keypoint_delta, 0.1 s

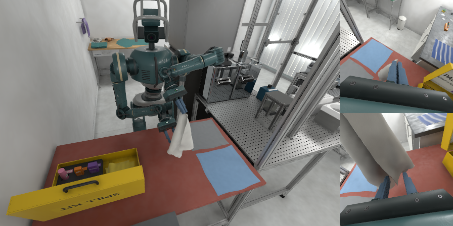R 44 690 653, 40 49 -78, -91 7 -42, 35. L 86 459 629, 48 64 -60, -77 -1 -63, 3. Base. Camera 843, 2 60 80, 100 -4 0

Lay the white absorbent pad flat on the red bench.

R502502497 L500500500496500497503500503
